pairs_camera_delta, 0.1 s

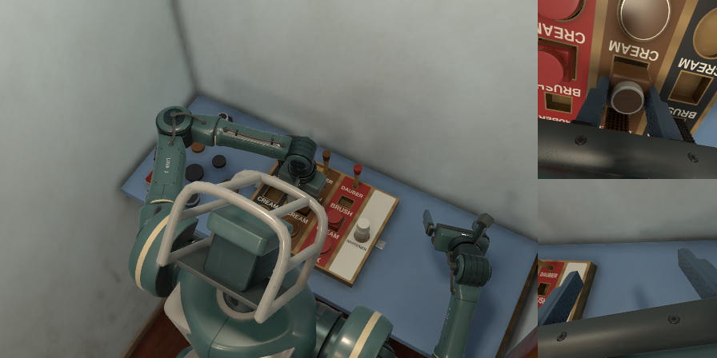R 435 100 1372, 8 -42 90, 98 22 1, 110. L 89 50 1494, 7 53 85, -86 -40 32, 41. Base. Camera 1369, -7 -53 -84

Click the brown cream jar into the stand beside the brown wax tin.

R: position x=+0 y=+0 z=+0 | L: position x=+0 y=+2 z=+3 rotation rx=+0.1 ry=+0.1 rz=+0.0 grip=-12 | base forward=+0 left=+0 turn_left=+0.0
